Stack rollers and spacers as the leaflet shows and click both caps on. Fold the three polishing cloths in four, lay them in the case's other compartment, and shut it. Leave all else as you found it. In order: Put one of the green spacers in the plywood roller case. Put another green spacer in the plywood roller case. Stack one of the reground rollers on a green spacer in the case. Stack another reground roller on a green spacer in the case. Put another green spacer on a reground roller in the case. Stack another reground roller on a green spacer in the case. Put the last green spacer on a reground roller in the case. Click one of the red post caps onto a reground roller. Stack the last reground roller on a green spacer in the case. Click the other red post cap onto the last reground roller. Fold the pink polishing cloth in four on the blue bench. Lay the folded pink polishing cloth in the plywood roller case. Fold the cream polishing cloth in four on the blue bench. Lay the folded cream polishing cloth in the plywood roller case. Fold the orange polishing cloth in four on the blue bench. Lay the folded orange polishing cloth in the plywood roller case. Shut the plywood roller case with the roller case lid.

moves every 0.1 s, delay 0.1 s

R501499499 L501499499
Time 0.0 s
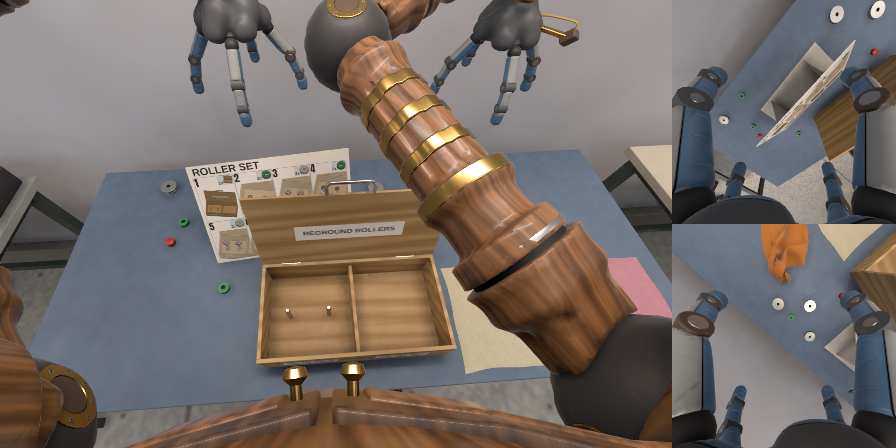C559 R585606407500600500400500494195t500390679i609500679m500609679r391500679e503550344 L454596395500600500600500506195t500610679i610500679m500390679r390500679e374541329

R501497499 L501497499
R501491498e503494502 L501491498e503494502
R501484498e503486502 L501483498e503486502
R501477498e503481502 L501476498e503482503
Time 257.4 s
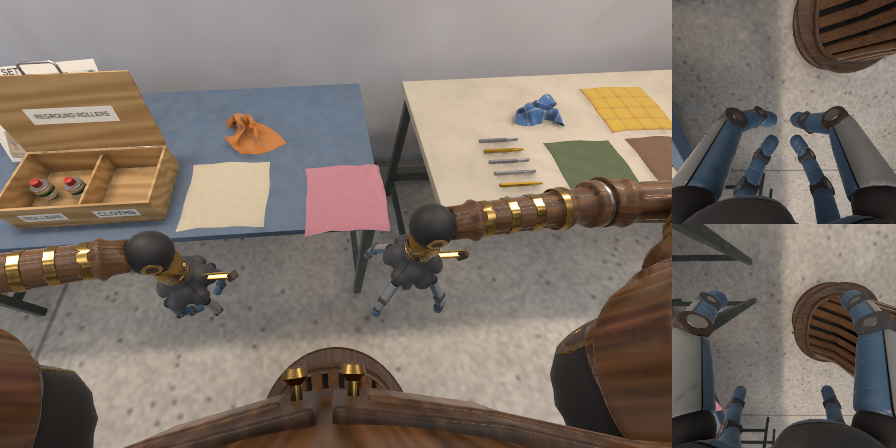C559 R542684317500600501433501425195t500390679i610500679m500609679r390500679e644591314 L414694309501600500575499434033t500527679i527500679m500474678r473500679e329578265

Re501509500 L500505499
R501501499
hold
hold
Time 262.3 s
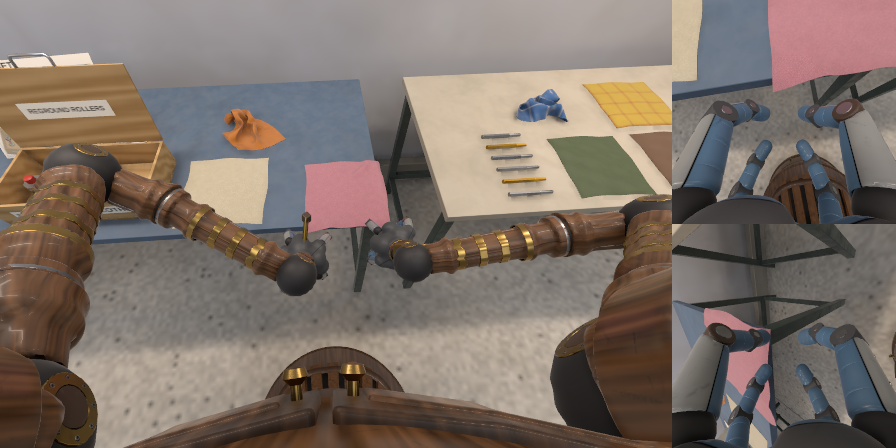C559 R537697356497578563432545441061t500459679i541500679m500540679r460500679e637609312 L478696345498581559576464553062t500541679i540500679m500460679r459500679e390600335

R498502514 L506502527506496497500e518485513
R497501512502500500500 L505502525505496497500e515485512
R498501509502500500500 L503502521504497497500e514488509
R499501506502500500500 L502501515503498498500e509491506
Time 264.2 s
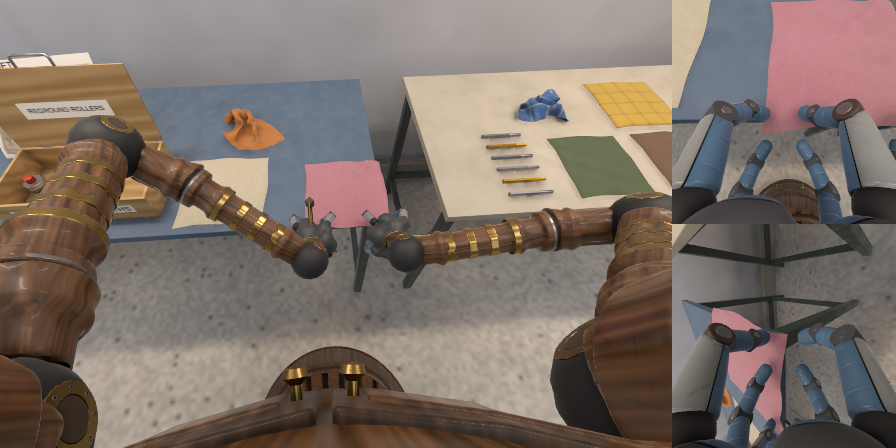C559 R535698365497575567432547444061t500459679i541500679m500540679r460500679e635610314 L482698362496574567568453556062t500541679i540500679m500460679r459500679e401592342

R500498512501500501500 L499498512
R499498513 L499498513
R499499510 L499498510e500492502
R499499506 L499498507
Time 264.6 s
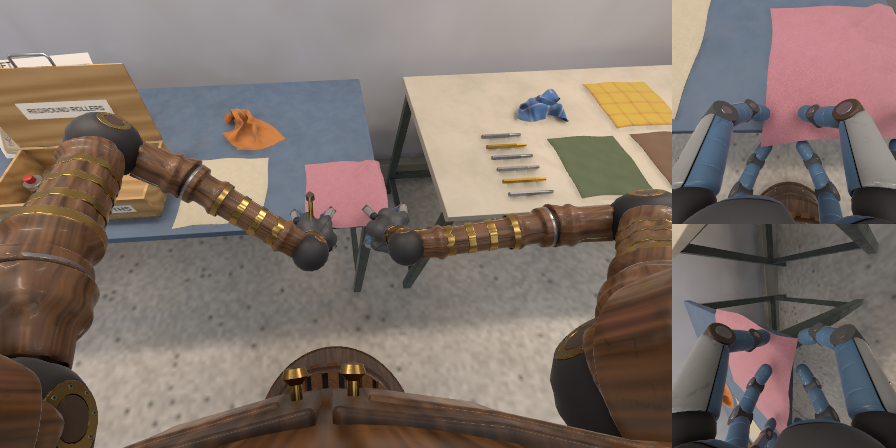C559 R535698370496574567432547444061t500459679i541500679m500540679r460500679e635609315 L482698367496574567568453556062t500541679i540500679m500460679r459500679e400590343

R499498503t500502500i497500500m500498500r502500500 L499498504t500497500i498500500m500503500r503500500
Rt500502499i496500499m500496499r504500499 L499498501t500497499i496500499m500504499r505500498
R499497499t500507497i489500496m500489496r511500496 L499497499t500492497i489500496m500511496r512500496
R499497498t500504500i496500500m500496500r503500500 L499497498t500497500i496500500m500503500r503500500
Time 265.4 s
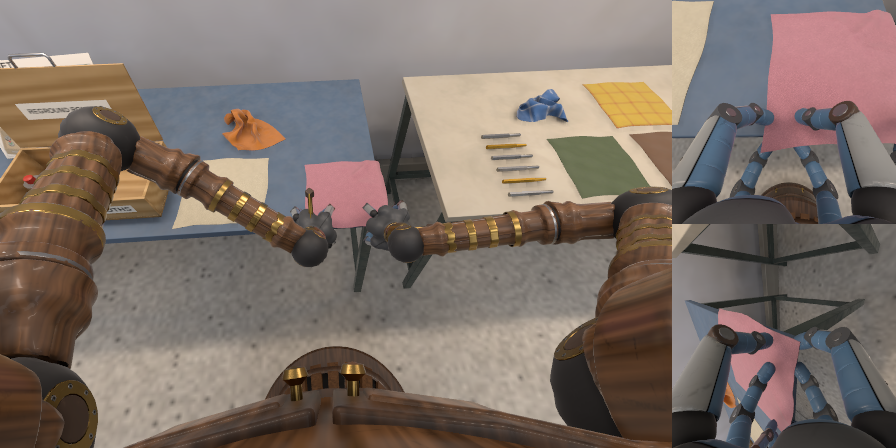C559 R535696370496574567432547444044t500467676i530500676m500530676r470500676e635608315 L482696368496574567568453556046t500534677i532500676m500468677r468500677e400588343

R499497498t500502502i502500503m500502503r498500503 L500497497t500499502i501500503m500499503r499500503
R499497497t500503501i497500501m500498502r502500502 L499497497t500500502i502500503m500498503r499500503
R499497497t500505500i495500500m500496501r506500501 L499497497t500497502i499500503m500501503r499500503
R500497497t500505500i495500500m500495500r505500500 L499497497r504500501
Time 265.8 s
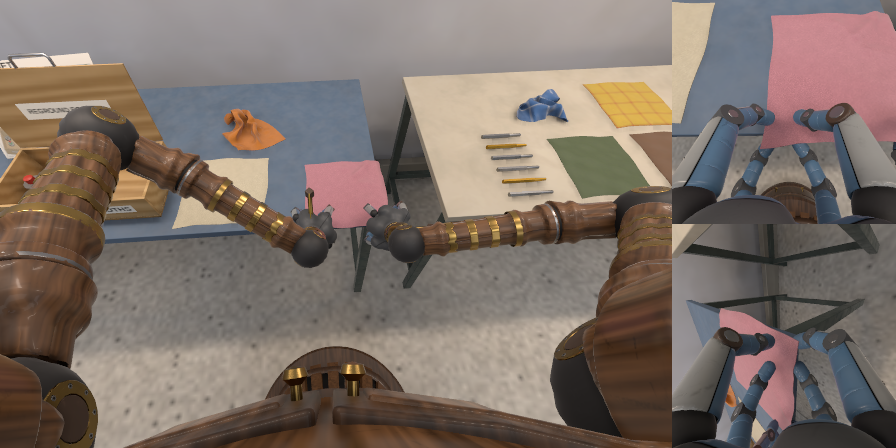C559 R535695370496574567432547444043t500469679i530500679m500531679r469500679e635608315 L482695367496574567568453556044t500532679i532500678m500469679r469500679e400588343

R500496498t500505500i495500500m500494500r506500500 L500497498t500495500i495500500m500505500r505500500
R499496498t500505500i494500500m500494500r506500500 L500497499t500495500i494500500m500506500r506500500
R499497499t500505500i494500500m500494500 L499497499t500495500i494500500m500506500r506500500
R500497500t500505500i494500500m500494500r506500500 L499497499t500495500i495500500m500506500r506500500
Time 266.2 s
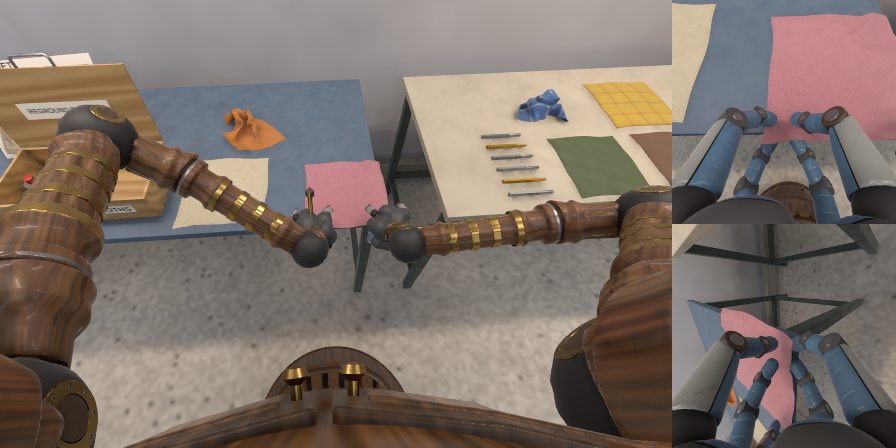C559 R535694369496574567432547444030t500475679i524500679m500525679r476500679e635607315 L482694367496574567568453556032t500526679i526500679m500474679r475500679e400587343

R500497500t500505500i494500499m500494499r506500499 L499496500t500495500i494500500m500506500r506500500
R499497500t500505500i495500499m500494499r506500499 L499496501t500495500i494500500m500501499r502500499
R499497501t500505500i496500500 L499497502t500495500i494500500r500500499
Rt500504498i493500497m500493497r507500497 Lt500498499i496500498m500506498r505500498
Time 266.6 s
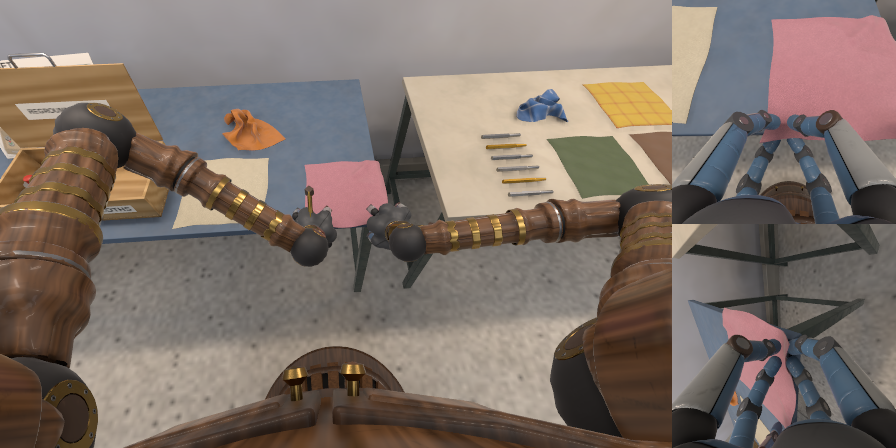C559 R535693370496574567432547444017t500481679i518500679m500518679r482500679e635607315 L482693367496574567568453556021t500520679i520500679m500479679r480500679e400586343

Rt500502500i499500500m500499500r501500500 Lt500493496i489500493m500514494r514500494
Rt500504498i495500497m500495497r505500497 Lt500496500i496500500m500504500r504500500
Rt500500501i501500502m500501502r499500502 Lm500502502r502500502
Rt500504500i498500501m500498501r502500501 Lt500499502m501500503r500500503
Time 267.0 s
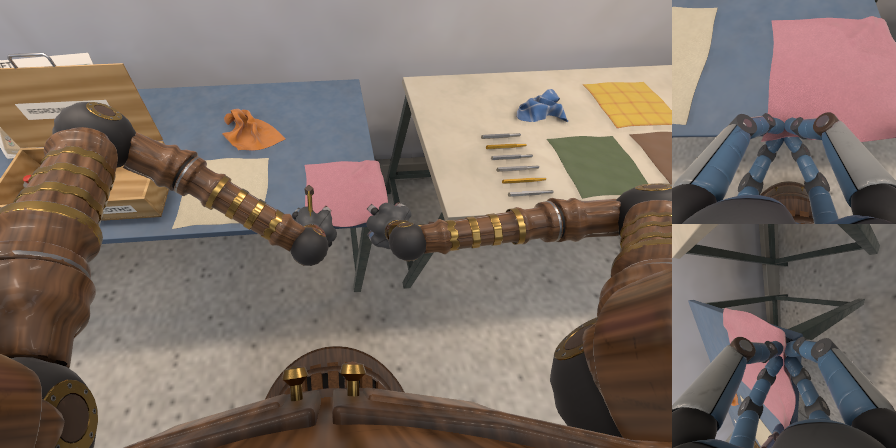C559 R535693370496574567432547444009t500485678i514500677m500514677r486500677e636606316 L482693367496574567568453556010t500515678i513500677m499485677r486500677e399586343

Rt500503501 Lt500496501i496500501m501503501r503500501
Rt500504500i495500500m500495500r504500500 Lt500495500i495500500m500506500r506500500
Rt500505500i494499500m500495500r505500500 Lt500494499i494500499m500506499r507501499
Rt500506499m500494500r505500500 Lt500493499i491500501m501508499r508501499
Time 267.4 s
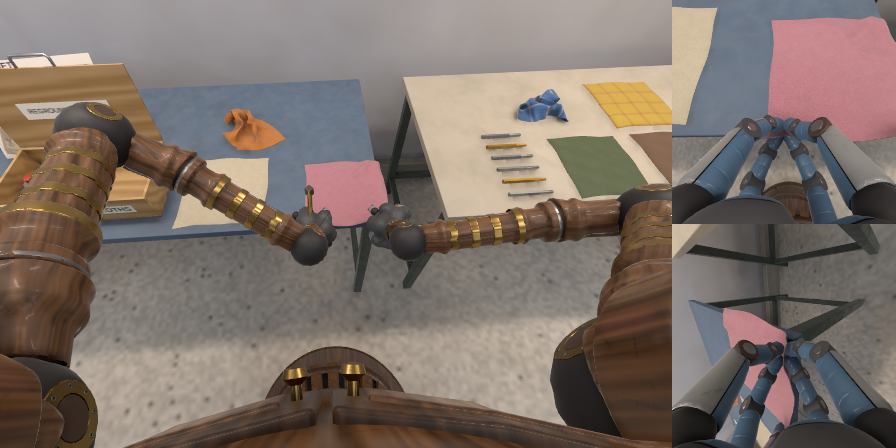C559 R535693370496574567432547444007t500487680i514501680m500513679r487500679e636606316 L482693367496574567568453556007t500512680i512500680m499486680r486499681e399586343

Rt500507499i491499500m500493499r506501499 Lt500492499i491500500m501509500r509501500
Rt500509498i497499497m500491500r509501500 Lt500491499i490500498m501510500r504501498
Rt500504498i497498497m499490499r510501500 Lt500492497m501513497r508501496
Rm499489497r511501498 Lt500485491i477499488m501521489r522501490
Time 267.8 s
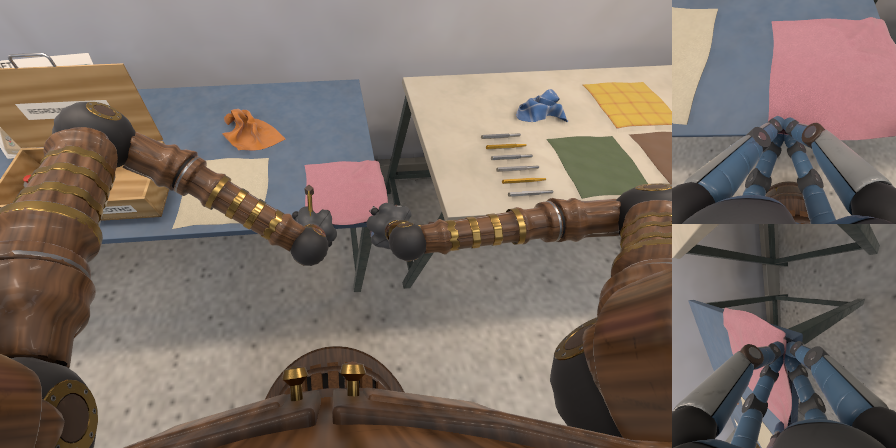C559 R535693370496574567432547444003t500489682i513503682m501511683r488499683e636606316 L482692367496574567568453556001t500510683i512502684m499489684r488498683e399586344

Rt500513493i480497492m499483490r516501489 Lt500479486i466498481m501530481r534502483
Rt500521489i469498486m499473483r527502481 Lt500474483i460498476m500536476r539501478
Rt500525485i462499479m498466476r533502474
Ri463499477m499466477 Lt500475484m500535477
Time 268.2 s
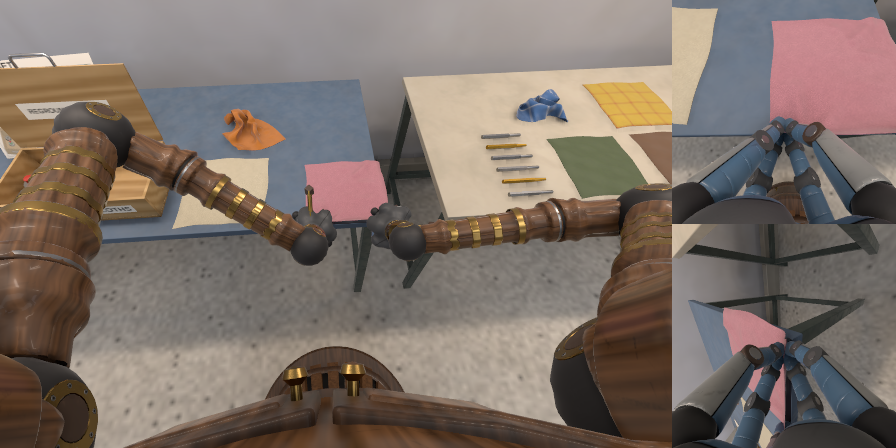C559 R535693370496574567432547444000t500490681i512501683m501510683r489499683e636606316 L482692367496574567568453556000t500510682i511502684m500491683r490499684e399586344

Rr533501476
Rr532501477
hold
hold
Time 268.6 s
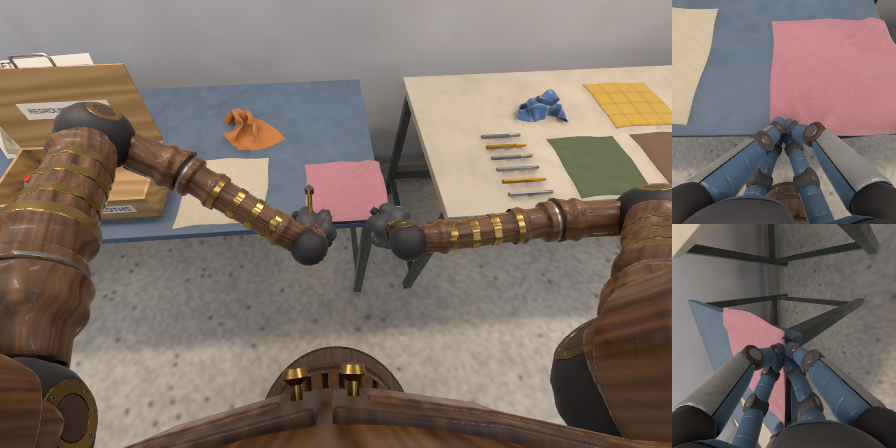C559 R535693370496574567432547444000t500491680i511502683m500511683r490500681e636606316 L482692367496574567568453556000t500510682i511502684m500491683r490499684e399586344

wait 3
R500498500499500500500 L500499499499501500500
R500495499 L500496498498501500500
R499492497498500499500 L499493496497500500500
R499490495497500499500 L499491495497500500500t500480489i469498483m500528484r530501484
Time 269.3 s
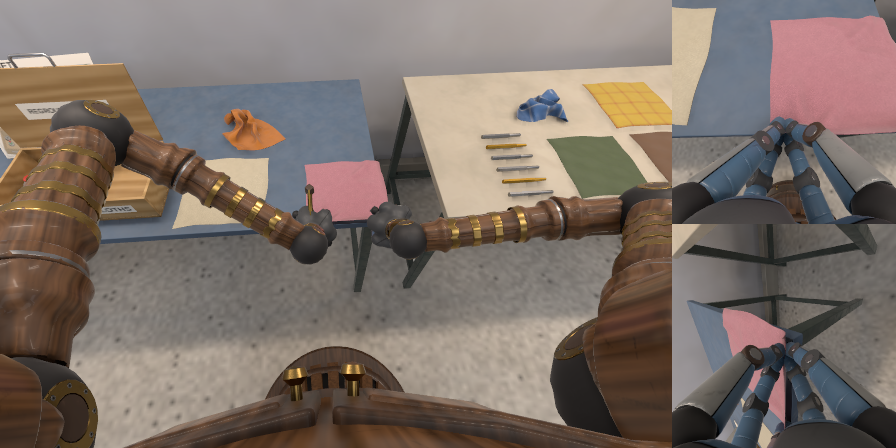C559 R535692370496575566432546444000t500491680i511502683m500511683r490500681e636605316 L482692367497575566568453556000t500510682i511502684m500491683r490499684e399585343

R499488494496500500500 L499489494496500499500t500485492i477498489m500520490r522501489
R499487494495500499500 L499488494495500499500m500520489
R500486495495500499500 L500487495495500500500
R499487495495500499500 L500487494495500500500e497485501
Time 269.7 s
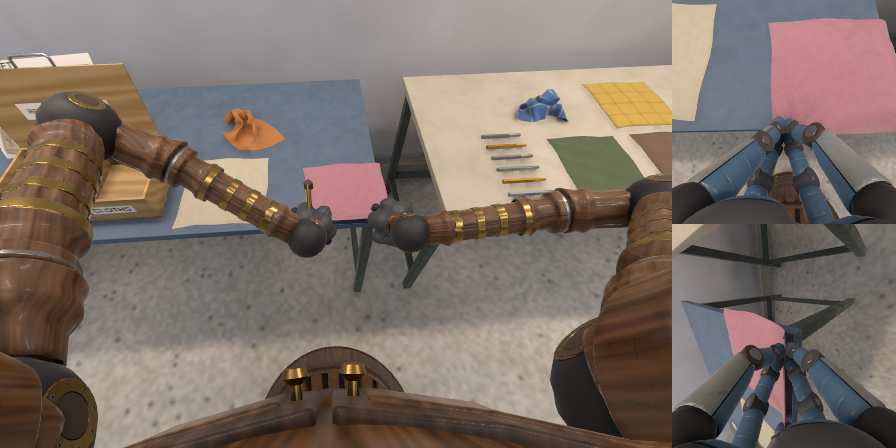C559 R535687368497579562432544441000t500491681i511502683m500511683r490500681e636601318 L482688365497579561568457559000t500510682i511502684m500490684r489499684e396581343

R500488495495500499500 L500488495495500500500e498485501
R499490495496500500500 L499490496496500500500
R499493496497500500500 L499493496497500499500
R500495497 L499495497498500499500
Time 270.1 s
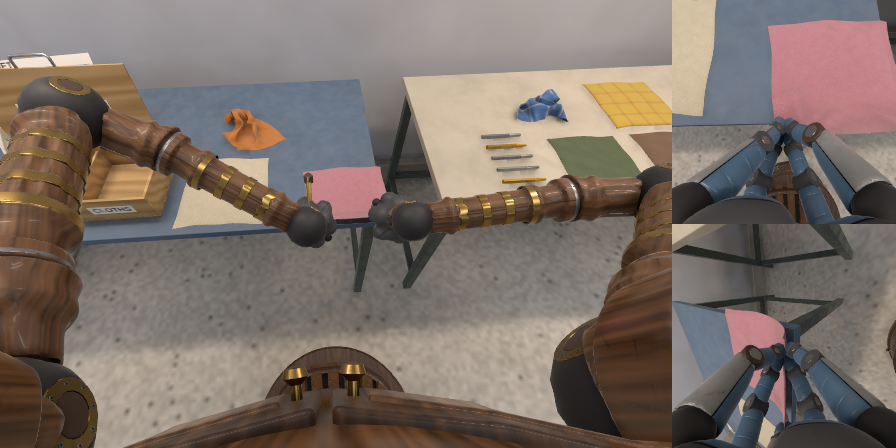C559 R535683366497583556432540438000t500491681i511502683m500511683r490500681e637596319 L482683363497583556568461562001t500510682i511501684m500490684r489499684e395575343

L499497498
hold
hold
R499499499
hold
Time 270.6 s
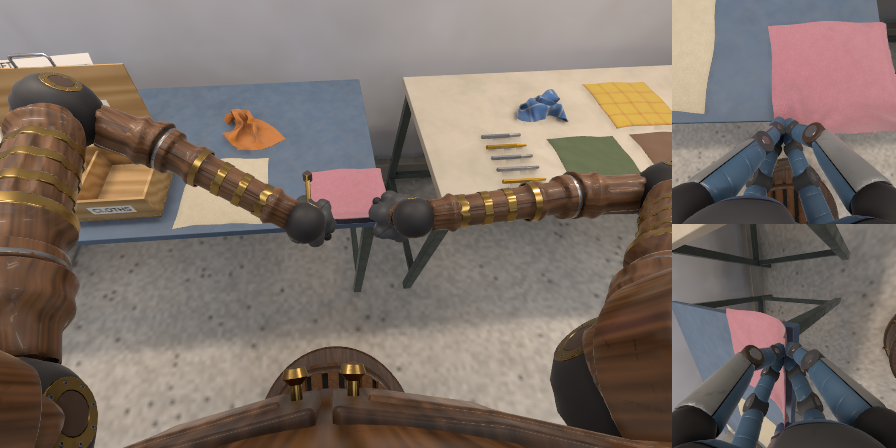C559 R535681365497584555433539437000t500491681i511502683m500511683r490500681e637595320 L482682362498584554568462563001t500510682i511501684m500490684r489499684e394574343

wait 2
R500498498499500500500 L500498498499500500500
R500496496498500500500 L500496496
R500494493498500500500 L500494494498500500500
R500493491497500500500 L500493492497499500500
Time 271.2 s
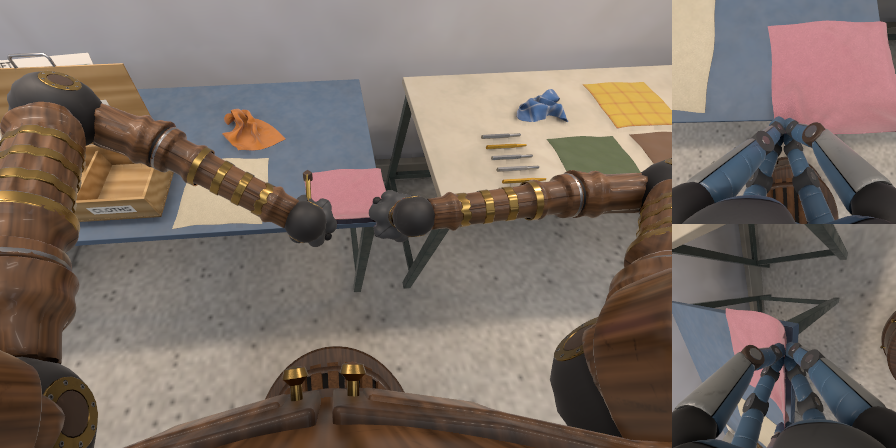C559 R535681364497584554432538437000t500491681i511502683m500511683r490500681e637595320 L483681361498585553568462563001t500510682i511501684m500490684r489499684e394573343

R501491490496500499500 L500491489497499500500
R501490489496500499500 L501490488496500500500
R500489488496500500500 L501489488496500500500
R501489488496500500500 L501489488496500500500
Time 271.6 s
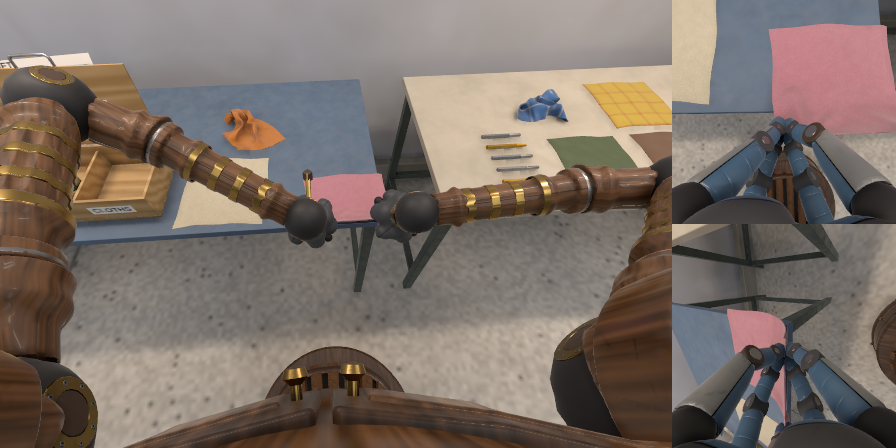C559 R536677360498587549433535435000t500491681i511502683m500511683r490500681e638592320 L483677357497587549568465565001t500510682i511501684m500490683r489499684e394571343

R501489488496500499500 L501489488496500500500
R500489488495500499500 L501489488495500500500
R500489488495500500500 L500490488495500500500
R501490488496500500500 L501490488496500499500
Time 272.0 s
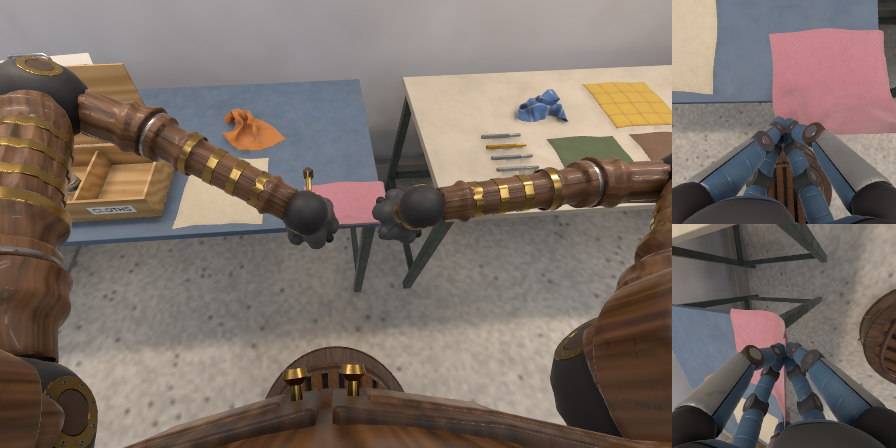C559 R536673355498590543433531433000t500491681i511502683m500511683r490500681e639588320 L484673352497590543568470567001t500510682i511501684m500490683r489499684e393568343

R501491489496500500500 L501491490497499499500
R500492491497500500500 L500492492497499500500
R500494494498500499500 L500494494e500492501
R500496495498500499500 L499496495498500500500
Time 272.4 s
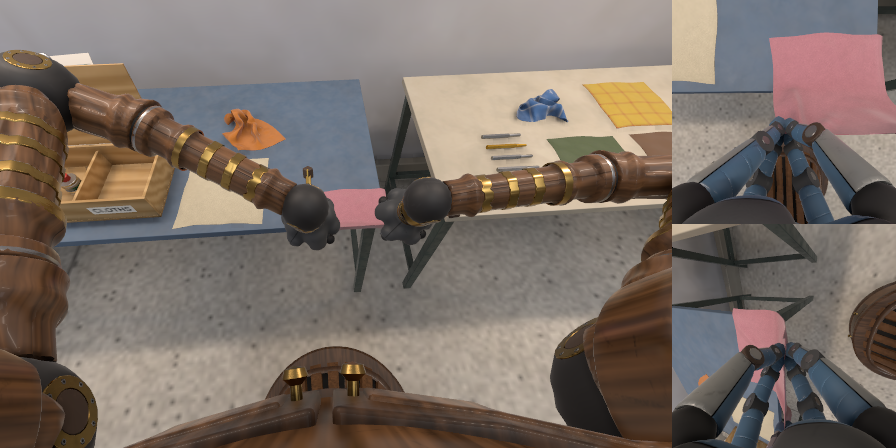C559 R537669351498592539433527431000t500491681i511502683m500511683r490500681e641585320 L484669348498592539567473569001t500510682i511502684m500490683r489499684e392565343

L499498496
hold
hold
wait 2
R500499496 L499499496
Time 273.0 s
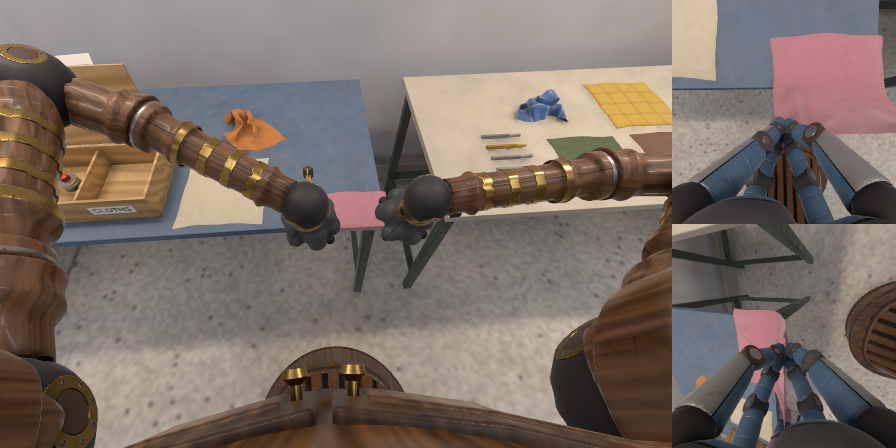C559 R537668349498593537433526431000t500491681i511502683m500511683r490500681e640585320 L484668347497593537567474570001t500510682i511502684m500490683r489499684e392564343

R500499494 L499499494
R499498493499500500500 L500499493499501499500
R499499493 L500499493
R500499495 L499499495
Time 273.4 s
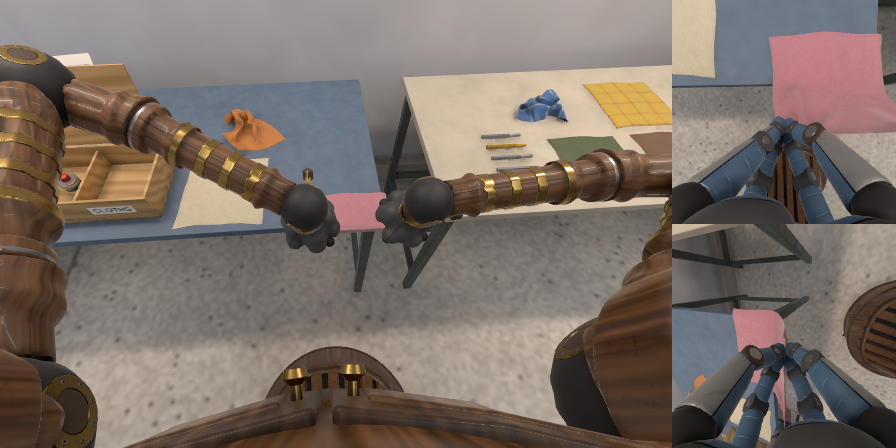C559 R537668347498593536433526431000t500491681i511502683m500511683r490500681e640585320 L484668345498593536567474569001t500510682i511502684m500490683r489499684e392564343

L499499498
hold
hold
hold
R499498502499500500500 L499498502499500500500
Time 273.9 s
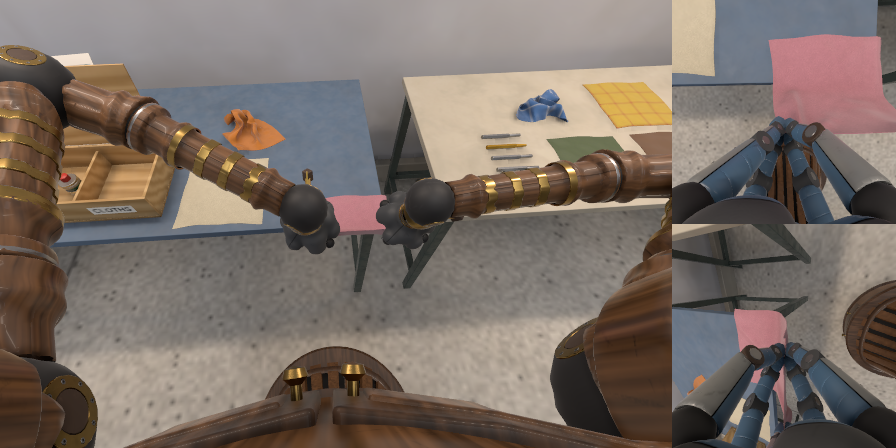C559 R537668347498593536433526431000t500491681i511502683m500511683r490500681e641585319 L484668344499593536567474569001t500510682i511502684m500490683r489499684e392564343

R498497505498500500500 L499497505497500500500
R498496509496499500500 L498496509496499500500
R498495513495499500500 L498495513495499500500
R498494516494500500500 L498495516494500500500
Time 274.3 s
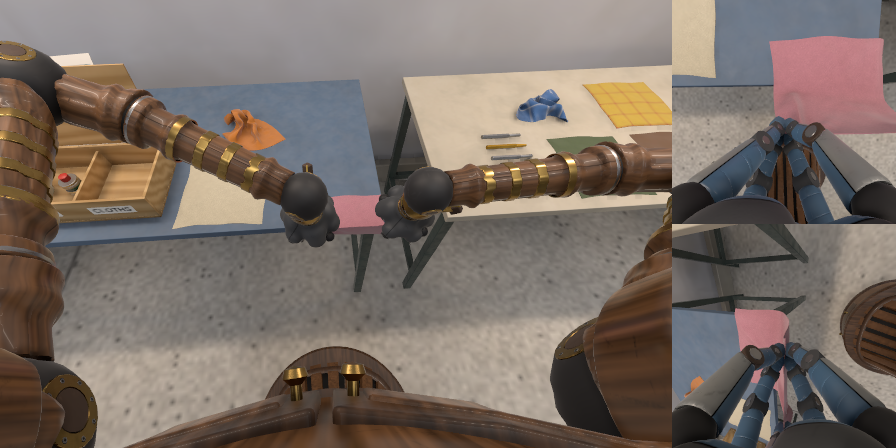C559 R537667350498595532433523429000t500491681i511502683m500511683r490500681e640583320 L484667347498595532567478571001t500510682i511502684m500490683r489499684e391563342

R498494518493500499500 L498494518493500499500
R498496518492500499500 L498495518493500499500
R497498517492500500500 L498498517493500499500
R498499516493500500500 L498500516492500499500
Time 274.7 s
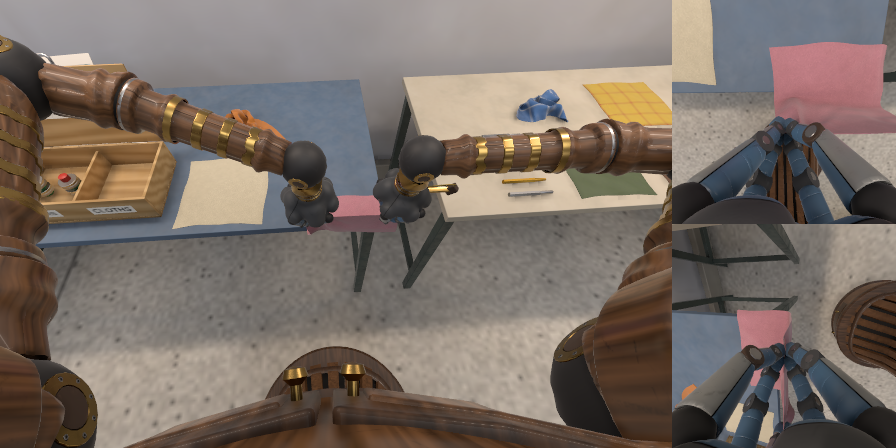C559 R537665358499598521433515427000t500491681i511502683m500511683r490500681e638578324 L484665355498598522567485573001t500510682i511502684m500490683r489499684e388559341

R498500516493500500500 L498501515492500499500
R498502515493500500500 L498502515493500499500
R499504514493500499500 L498504515493500499500
R499505514493500499500 L498505514493500499500
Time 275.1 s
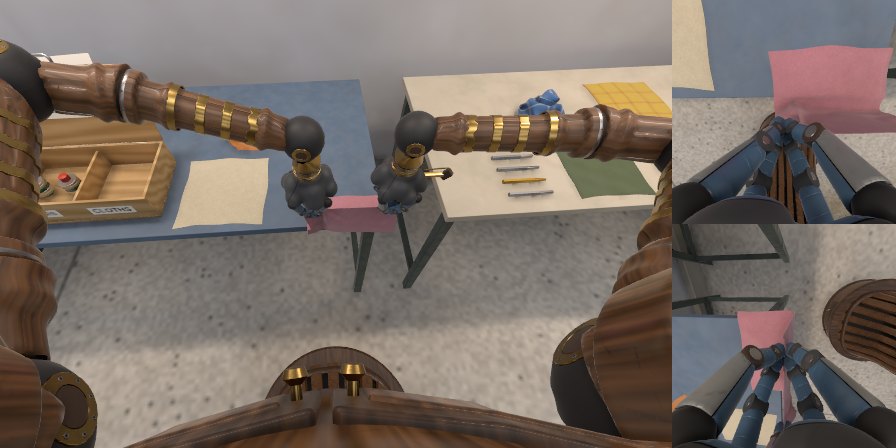C559 R536666364499600510433507426000t500491680i511502683m500511683r490500681e635577327 L483666362499600510567493574001t500510682i511502684m500490683r489499684e387560340

R498506514493500500500 L499506513493500499500
R498507513493500500500 L499507513493500500500
R499508513493500499500 L498508513493500500500
R499509513493500499500 L499509513493500499500
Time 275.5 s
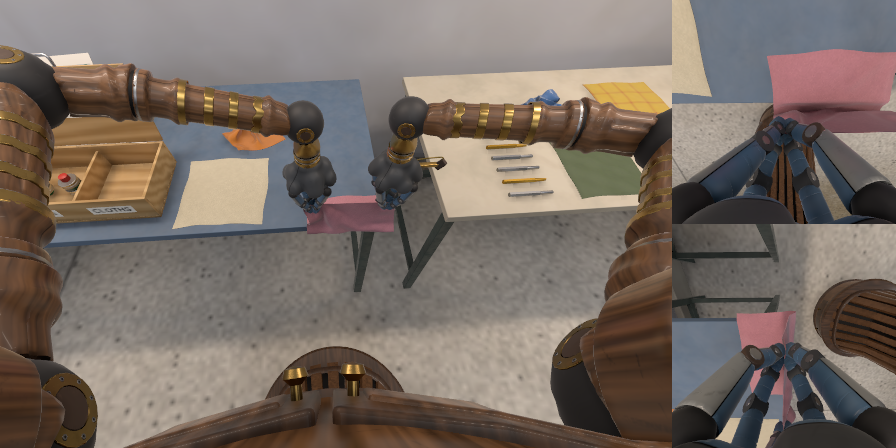C559 R536670370500600498434498425000t500491681i511502683m500511683r490499681e631579331 L483670368500600498567502574001t500510682i511502684m500490683r489499684e389563341

R498509513493500500500 L498509513493500499500
R498509513493500500500 L498509513493500500500
R499509513493500499500e483505512 L499509512493500500500
R499509512493500499500e481504513 L499509512493500499500
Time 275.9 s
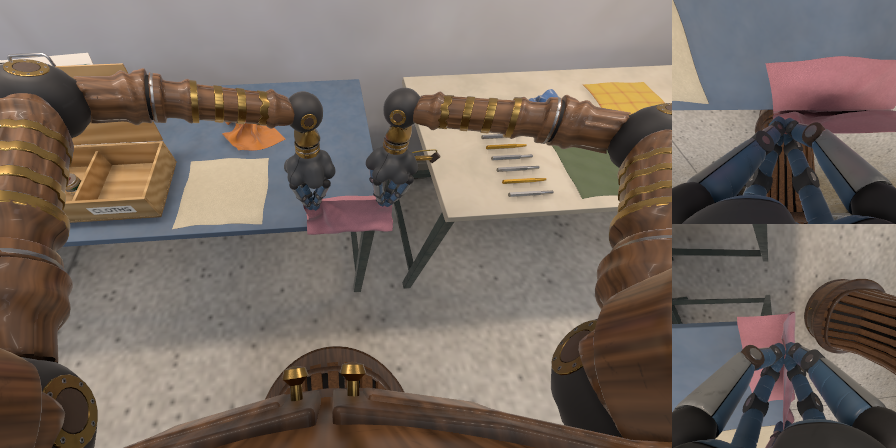C559 R535674376500599486434490426000t500491681i511502683m500511683r490499681e625582335 L483674373500599486567510574001t500510682i511502684m500490683r489499684e392569342

R499509512493500499500 L498510513493500499500
R499509513493500499500 L498510513493499499500
R498510512493500500500 L499510512493500500500
R498511512493500500500 L498511512493500500500
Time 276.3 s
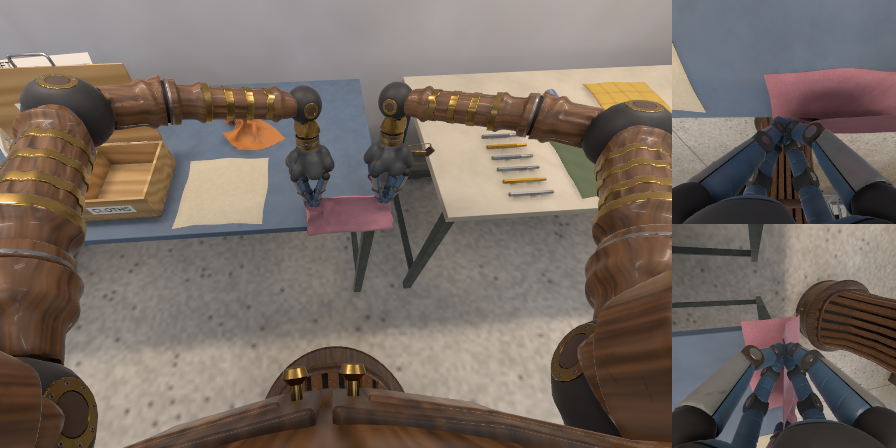C559 R535678382501597475433482428000t500491681i511502683m500511683r490499681e618584339 L482678379502597475567518572001t500510682i511502684m500490683r489499684e397575344

R499511512493500499500 L499512512493500500500
R498512512493500499500 L498512512493500500500
R499512512493500499500 L498512512493500500500
R499512512493500499500 L498513512494500500500
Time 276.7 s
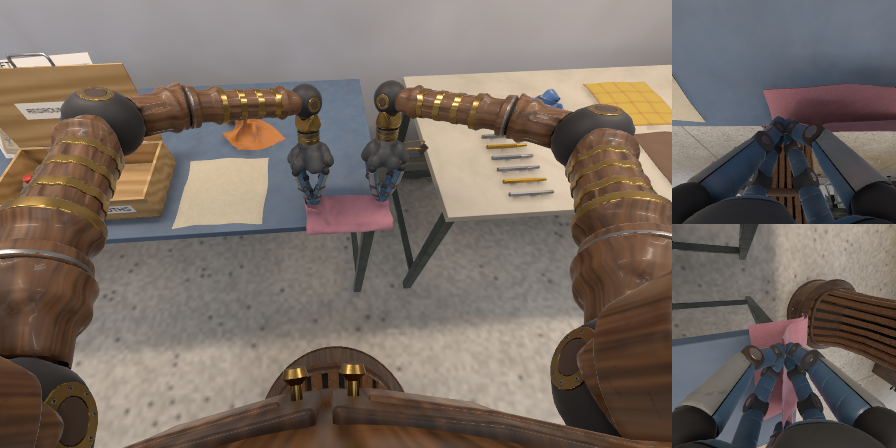C559 R535684387501593463433474430000t500491681i511502683m500511683r490499681e609589343 L482684384502593464567526570001t500510682i511502684m500490683r489499684e405581345

R499513511494500499500 L499513512494500499500
R499512510495500499500 L499512510495500499500
R499510509497500500500e475505509 L499510508497500500500
R499508506498500500500e480504506 L499507505498500500500
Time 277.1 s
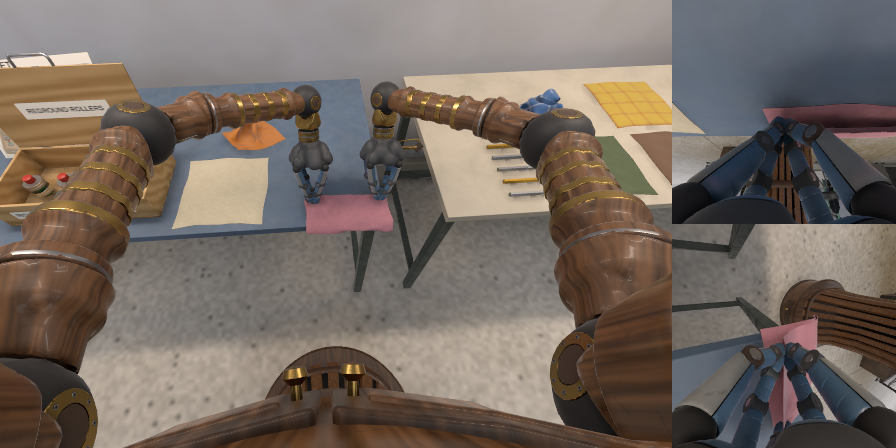C559 R535689392502589454433467433000t500491681i511502683m500511683r490499681e598594347 L482689389503589455567532567001t500510682i511502684m500490683r489499684e415588346

R499505503499500499500 L500505503499500500500
R499502501 L499502501
hold
L499499499500500500500
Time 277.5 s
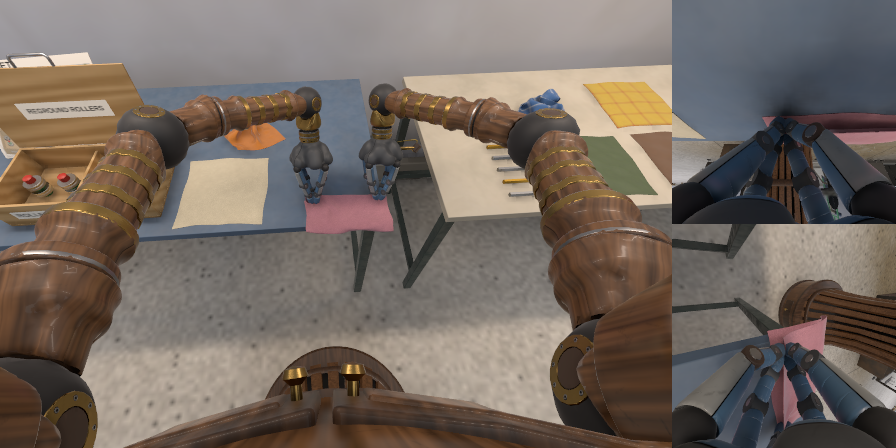C559 R534692394502588453433466434000t500491681i511502683m500511683r490499681e593595348 L482692391503588453567533566001t500510682i511502684m500490683r489499684e419591347

hold
hold
L500499498
Rt500519488i470498481m500470481r527501482 L500499497t500487493i480498490m500517491r519501491
Rt500507494i489498492m500489492r512501491 L499499497t500496496i490498494m500507494r509501494
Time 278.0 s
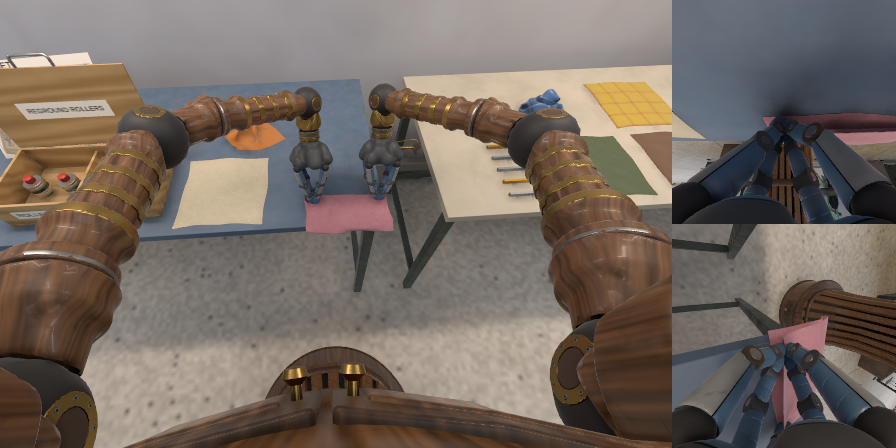C559 R534692394502588453433467434000t500491681i511502683m500511683r490499681e593595348 L482692391503588453567533566001t500510682i511502684m500490683r489499684e420591347

R499498499t500502497i496498495m500495495r504501496 L499498497i497498497m500504495r505501494
Rt500494500i503498496m500504497r497501498 Lt500502497i502498495m500495498r495501497
R500497499t500500499i499497496m500499496r501501498 L500498498t500497498i498498495m500503496r501502495
Rt500495499i504497496m500504496r496501498 L500498499t500503498i503498493m500498495r498503494
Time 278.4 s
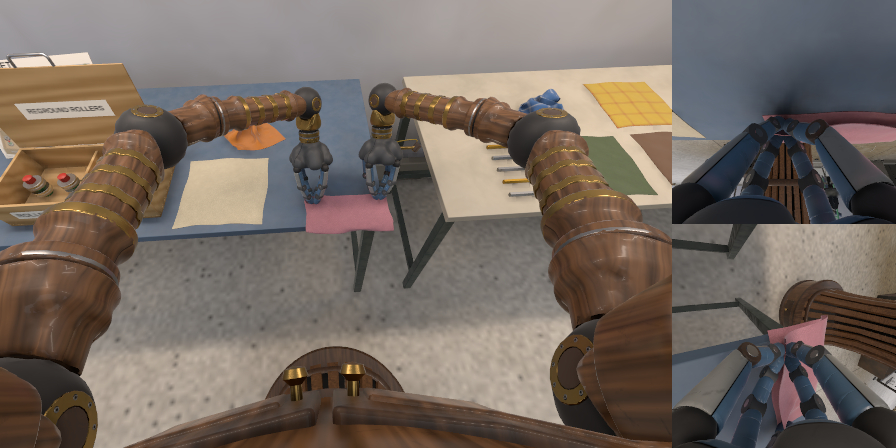C559 R534692394502588453433467434005t500489680i513502681m500513681r488500680e593594348 L482692390502588453567533566003t500511680i512502683m500488682r487498682e419591347

R499498499t500498499i502498497m500502497r498501498 Lt500502499i501498495m500500496r501502495
R499498500t500491499i508498497m500508497r492501498 L499498500t500508498i506499494m500494496r495502495
R499498501t500495500i505499500m500505500r495500500 L499497501t500507499i505499497r496502497
R499497503t500492500i508500502m500508501r492500501 L499497502t500511499i511499499m501489499r490501499
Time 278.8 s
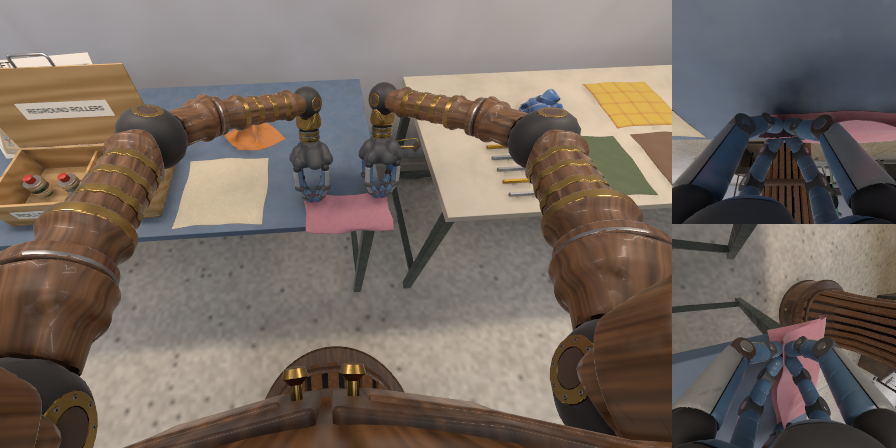C559 R534691394502588453433467434012t500484678i516499676m500516677r485500677e593594348 L482691391503588453567533566008t500514678i515500676m499486677r485500676e419590347

R499497504m500505502 L499497504t500507501i507500503m500492502r492500503
R499495506t500491501i509501502m500509502r490500501 L499495506t500509501i510501504m500489503r489499504
R499492507t500488501i513501501m500513501r487500501 L499492507t500511502i512501504m500487503r487499504
R499487507t500490500 L499488508t500510501r490499502
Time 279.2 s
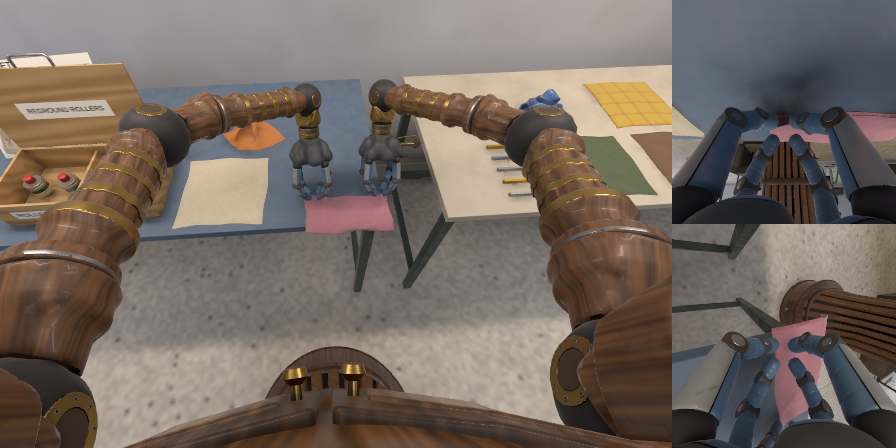C559 R534690397502588453433467434029t500475679i524499678m500524678r476500678e591594349 L482690393503588453567533566030t500525678i525500677m500476677r475501677e421590347

R499483507500500500500m500507500 L499483507
R499478507 L499478506
R499477506e492488505 L499477505
R499485502 L499485502
